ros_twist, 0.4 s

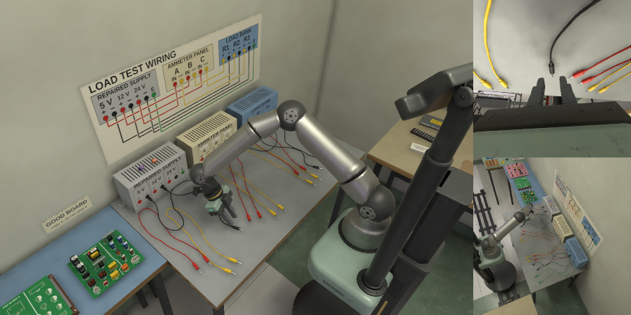R 431 248 856, -47 -18 -86, 35 -94 0, 26. Base. Camera -112 799 1868, 51 -54 -67, -73 -68 -1

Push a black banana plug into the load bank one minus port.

twist: {linear: {x: -0.025, y: -0.013, z: -0.095}, angular: {x: 0.00, y: 0.00, z: 0.00}}
gripper: {position: 0.026}
cmd_vel: {linear: {x: 0.000, y: 0.000}, angular: {z: 0.000}}
